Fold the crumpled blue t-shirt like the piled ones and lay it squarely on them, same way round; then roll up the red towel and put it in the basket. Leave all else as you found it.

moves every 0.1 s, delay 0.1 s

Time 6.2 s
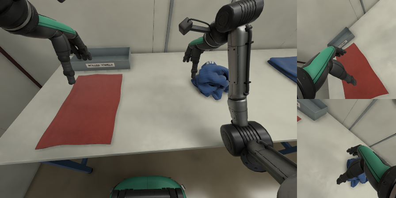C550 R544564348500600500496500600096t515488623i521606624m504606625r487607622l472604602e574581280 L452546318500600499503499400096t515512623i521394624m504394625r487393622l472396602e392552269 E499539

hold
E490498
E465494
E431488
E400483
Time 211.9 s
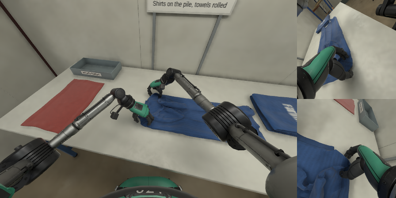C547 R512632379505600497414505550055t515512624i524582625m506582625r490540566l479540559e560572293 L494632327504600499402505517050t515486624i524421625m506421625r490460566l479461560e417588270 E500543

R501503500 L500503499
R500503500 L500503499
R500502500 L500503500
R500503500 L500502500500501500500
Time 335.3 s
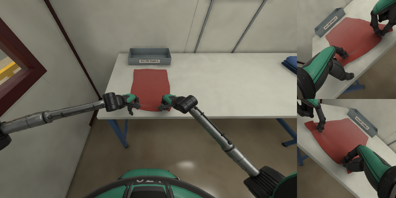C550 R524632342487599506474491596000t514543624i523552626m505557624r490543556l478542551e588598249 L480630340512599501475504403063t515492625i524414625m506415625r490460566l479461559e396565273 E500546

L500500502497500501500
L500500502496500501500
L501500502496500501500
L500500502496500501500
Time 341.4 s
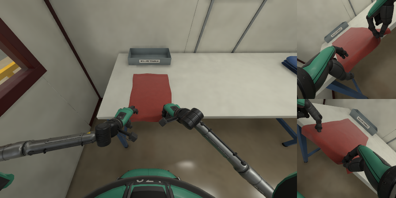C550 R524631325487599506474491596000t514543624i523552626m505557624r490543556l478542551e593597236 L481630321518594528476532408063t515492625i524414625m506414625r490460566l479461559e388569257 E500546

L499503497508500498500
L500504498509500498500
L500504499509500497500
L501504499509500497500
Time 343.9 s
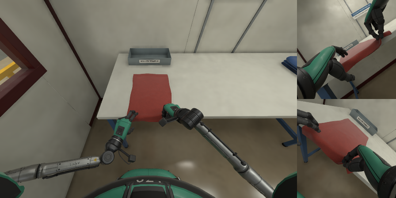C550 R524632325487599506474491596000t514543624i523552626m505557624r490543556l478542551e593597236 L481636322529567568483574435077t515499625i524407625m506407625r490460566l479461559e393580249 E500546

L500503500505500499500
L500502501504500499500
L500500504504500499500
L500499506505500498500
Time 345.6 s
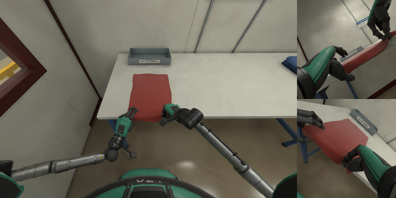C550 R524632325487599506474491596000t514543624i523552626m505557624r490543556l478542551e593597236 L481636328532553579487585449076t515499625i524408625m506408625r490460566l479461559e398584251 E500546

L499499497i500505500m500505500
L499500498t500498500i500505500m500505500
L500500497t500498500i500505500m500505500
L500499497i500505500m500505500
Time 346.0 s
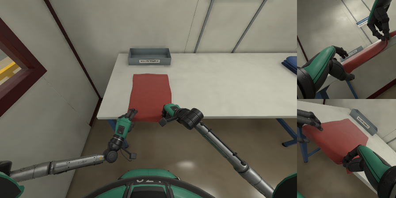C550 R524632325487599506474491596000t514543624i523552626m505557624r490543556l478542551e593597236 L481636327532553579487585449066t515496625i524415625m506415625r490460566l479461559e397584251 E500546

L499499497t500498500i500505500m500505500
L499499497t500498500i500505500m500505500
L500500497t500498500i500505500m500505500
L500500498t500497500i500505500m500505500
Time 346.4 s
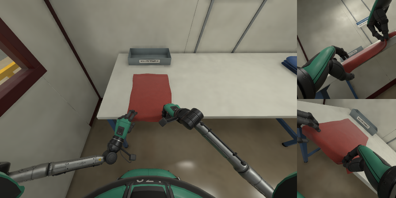C550 R524632325487599506474491596000t514543624i523552626m505557624r490543556l478542551e593597236 L481636326532553579487585449057t515494625i524421625m506421625r490460566l479461559e397584250 E500546

L500499498i500505500m500505500
L499499497t500497500i500505500m500505500
L499499497t500497500i500505500m500505500
L500499497t500496500i500505500m500505500
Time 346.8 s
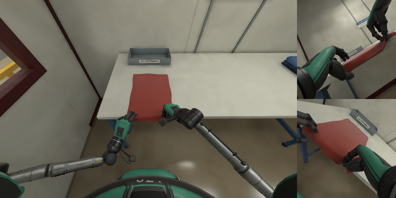C550 R524632325487599506474491596000t514543624i523552626m505557624r490543556l478542551e593597236 L480636325531553579487585449048t515491625i524428625m506428625r490460566l479461559e396584249 E500546

L500500498t500496500i500505500m500505500
L500500498t500495500i500506500m500505500
L500499497t500494500i500506500m500505500
L500499497t500494500i500506500m500505500
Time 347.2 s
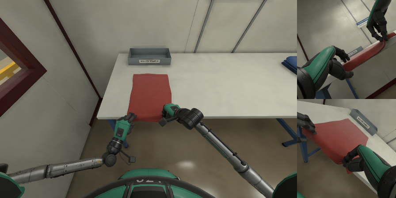C550 R524632325487599506474491596000t514543624i523552626m505557624r490543556l478542551e593597236 L480635324532553579487585449036t515486625i524435626m506434625r490460566l479461559e396584249 E500546

L499500497t500493500i500506500m500505500
L499500497t500493500i500506500m500505500
L499499497t500493500i500506500m500505500
L499499497t500493500i500506500m500505500
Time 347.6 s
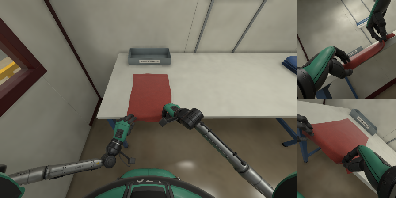C550 R524632325487599506474491596000t514543624i523552626m505557624r490543556l478542551e593597236 L480635323532553579487585449021t515477625i524442626m506440625r490460566l479461559e396583248 E500546

L500500497t500493500i500506500m500505500
L500500497t499493499i500507499m500506499
Lt499493500i499507499m500506500
L499499498t500493500m500505500
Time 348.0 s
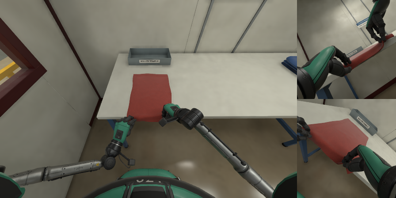C550 R524632325487599506474491596000t514543624i523552626m505557624r490543556l478542551e593597236 L480635321531553579487585449005t515469625i524450625m506447625r490460566l479461559e395583248 E500546

L499499497t500494500m500505500
L500499497t500493500m500504500
Lt500493499i501496501m500499500
Lt500496499
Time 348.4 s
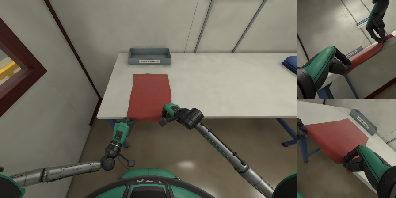C550 R524632325487599506474491596000t514543624i523552626m505557624r490543556l478542551e593597236 L480635320531553579487585449000t515463625i523454624m506452626r490460566l479461559e395583247 E500546

L500500500
Lt501496498i500498500m500500499
Lt501495498i500499500m500501499r500499499l500500499
Lt501494498m500502499r500500498l500500498
Lr500500497l500500497
Lr500500497
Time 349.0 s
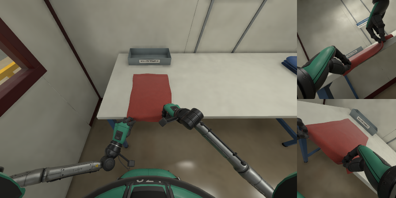C550 R524632325487599506474491596000t514543624i523552626m505557624r490543556l478542551e593597236 L480635320532553579487585449000t514461624i523453625m506451625r490460565l479461558e395583247 E500546

Lt501495499i501496501m500501500
L501501500t501503500i502490502m500492501r500499500
L502503500t500519501i502475503m501481501r500500502l500500502
L502504500500501500500t500529500i502469501m500471500l500501502
L502504500t500526500i500474499m500472500r500500502l500501502
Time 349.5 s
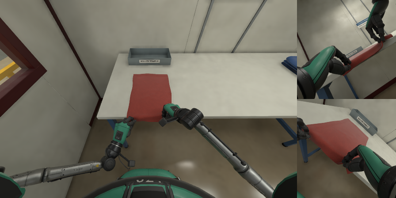C550 R524632325487599506474491596000t514543624i523552626m505557624r490543556l478542551e593597236 L480636320532553579487585449008t515466625i524444627m507443626r490460563l479461557e396584247 E500546

L501503502i499482497r500500502l500500502
L501503502i499491499
L501502503
L500502504
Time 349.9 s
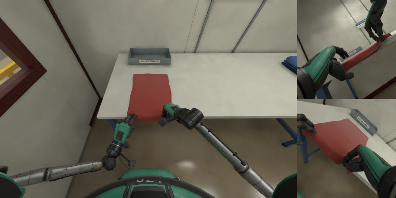C550 R524632325487599506474491596000t514543624i523552626m505557624r490543556l478542551e593597236 L481637321532552579486585449061t515491625i524415625m507415626r490460566l478461559e396584248 E500546

L500502505l501500500
L500502504
L500502504
L499501504
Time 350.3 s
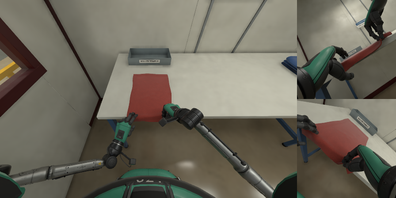C550 R524632325487599506474491596000t514543624i523552626m505557624r490543556l478542551e593597236 L481638323532552579486585449063t515492625i524414626m507415626r490460566l479461560e397585249 E500546

L500501504
L500501504
L500500504
L500499505
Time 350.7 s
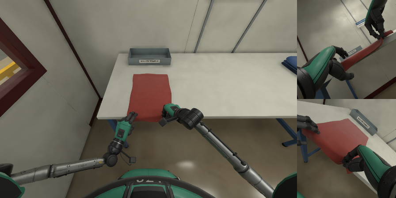C550 R524632325487599506474491596000t514543624i523552626m505557624r490543556l478542551e593597236 L481639324532553579486585449063t515492625i524414626m507415626r490460566l479461560e398585249 E500546

L501499505
L501499505
L500500504
L500500504
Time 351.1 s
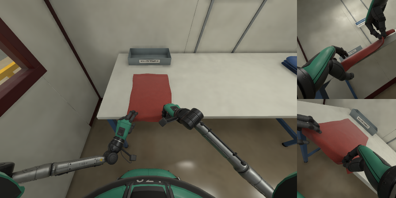C550 R524632325487599506474491596000t514543624i523552626m505557624r490543556l478542551e593597236 L481639327532553579486585449063t515492625i524414626m507415626r490460566l479461560e398585250 E500546

L500499505
L500499505
L500500504e501499505
L500500504
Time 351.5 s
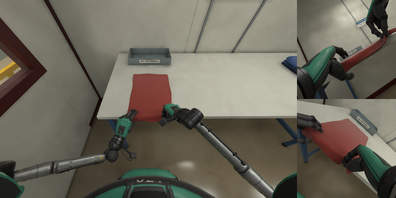C550 R524632325487599506474491596000t514543624i523552626m505557624r490543556l478542551e593597236 L481639329532552579486585449063t515492625i524414626m507415626r490460566l479461560e399585251 E500546

L500499505
L500499504
L500500502
L500500501
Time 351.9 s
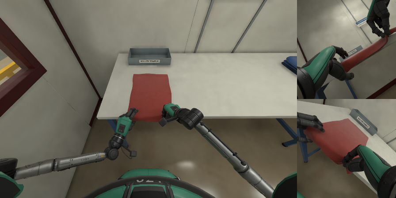C550 R524632325487599506474491596000t514543624i523552626m505557624r490543556l478542551e593597236 L481638330532552579486585449063t515492625i524414626m507415626r490460566l479461560e399585252 E500546

hold
hold
hold
L500498499
L500495498500499500500
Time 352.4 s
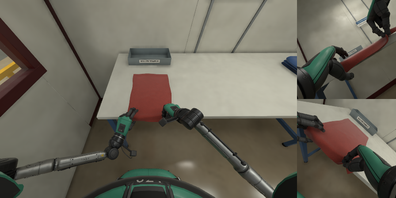C550 R524632325487599506474491596000t514543624i523552626m505557624r490543556l478542551e593597236 L481638331532553579486585449063t515492625i524414626m507415626r490460566l479461560e399585253 E500546

L500494498
L500495497
L500496496
L500495496
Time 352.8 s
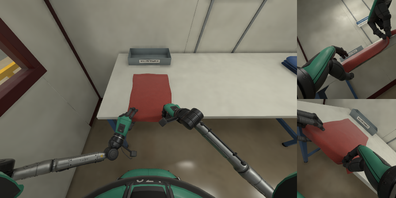C550 R524632325487599506474491596000t514543624i523552626m505557624r490543556l478542551e593597236 L481636330531553579487585449063t515492625i524414626m507415626r490460566l479461560e398585252 E500546

L500495497
L500495497
L500495497
L500495497
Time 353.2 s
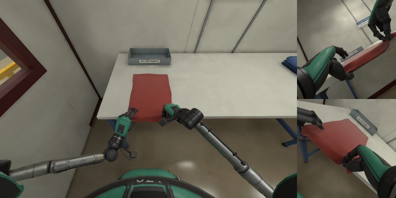C550 R524632325487599506474491596000t514543624i523552626m505557624r490543556l478542551e593597236 L481634328532553579487585449063t515492625i524414626m507415626r490460566l479461560e397584251 E500546

L500496497
L501497498
hold
hold
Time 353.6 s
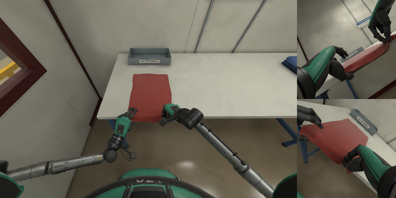C550 R524632325487599506474491596000t514543624i523552626m505557624r490543556l478542551e593597236 L481633327532553579487585449063t515492625i524414626m507415626r490460566l479461560e396583250 E500546

Lt500501500i500499500m499501500
L499500499t500496500i500504500m499505500
L499500498m500505500
Lm500505500
L500500498t500497500i500505500m500505500
L499501498t500496500m500506500
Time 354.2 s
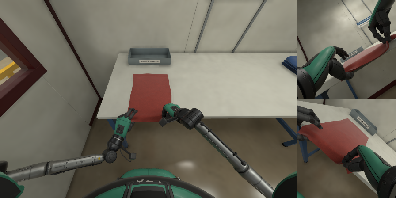C550 R524632325487599506474491596000t514543624i523552626m505557624r490543556l478542551e593597236 L481633327532553579487585449055t515489625i524418626m506420626r490460566l479461560e396583250 E500546

L499501497i500505500m500506500
Lt500496500i500505500m500506500
L500500498t500496500i500506500m500506500
L500500498t500496500i500506500m500506500
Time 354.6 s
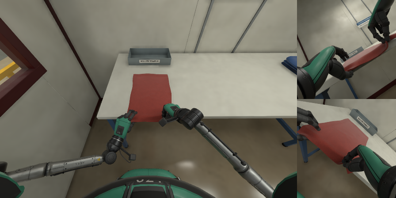C550 R524632325487599506474491596000t514543624i523552626m505557624r490543556l478542551e593597236 L481633326532553579487585449044t515485625i524424626m506427626r490460566l479461560e396583250 E500546

L499500497t500495500i500506500m500506500
L499500498t500495500i500506500m500506500
L500500498t500494500i500507500m500506500
L500500498t500494500i500507500m500506500
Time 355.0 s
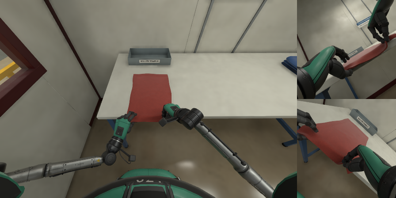C550 R524632325487599506474491596000t514543624i523552626m505557624r490543556l478542551e593597236 L480633325532553579487585449031t515479625i524431626m506435626r490460566l479461560e396583249 E500546

L500500498t500494500i500507500m500506500
L499501498t500494500i500507500m500506500
L499501497t500494499i500507499m500506499
Lt500494499i500507499m500506499
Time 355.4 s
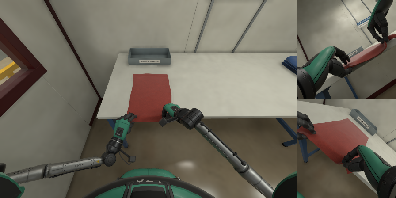C550 R524632325487599506474491596000t514543624i523552626m505557624r490543556l478542551e593597236 L480634324532553579487585449016t515472625i524440626m506442626r490460566l479461560e395583249 E500546

L500500498t500494500i500506500m500506500
L500500498i500505500m500505500
L500500498t500496500i499506499m500505500
L500500498t500494499i499506498m500505499
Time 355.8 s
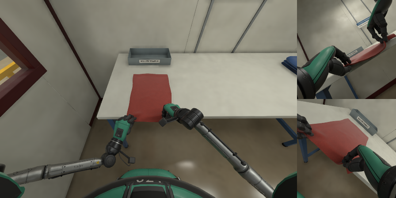C550 R524632325487599506474491596000t514543624i523552626m505557624r490543556l478542551e593597236 L480634323532553579487585449003t515467625i524447626m506449626r490460566l479461560e395583249 E500546

L499500497t500493500
Lt500489497m499506497
Lt503472489i496511496m498515492r500500498l500500498
Lt505458478i493519491m497522486r500500497
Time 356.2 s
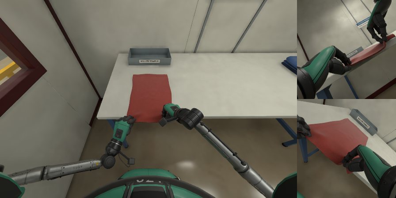C550 R524632325487599506474491596000t514543624i523552626m505557624r490543556l478542551e593597236 L480634322532553579487585449001t515466626i524451625m507449627r490460566l479461560e395583248 E500546

Lt506455474i492522489m497524484r500500497l501500497
Lr500500497
Lt507455473r500500497l501499497
Lr500500497
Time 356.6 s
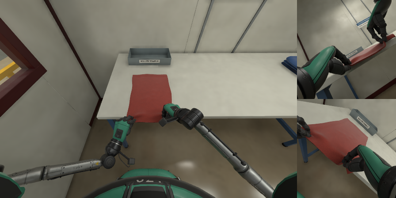C550 R524632325487599506474491596000t514543624i523552626m505557624r490543556l478542551e593597236 L480634322532553579487585449000t515464625i524453624m506451626r490460563l479461557e395583248 E500546

Lr500500497l500500498
Lr500500497l500500498
Ll500500498
Lr500499498l500499498
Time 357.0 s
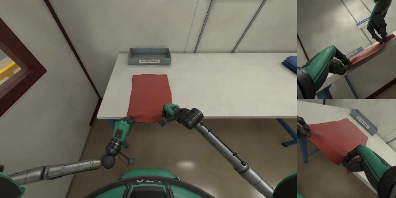C550 R524632325487599506474491596000t514543624i523552626m505557624r490543556l478542551e593597236 L480634322532553579487585449000t515464625i524453625m506450626r491460559l479460554e395583248 E500546

R500499500 L500499500498500501500
L500498501497500501500r499499499
R500498501 L500497501495500501500r499499499l500499499
R500497501 L500496502494500502500
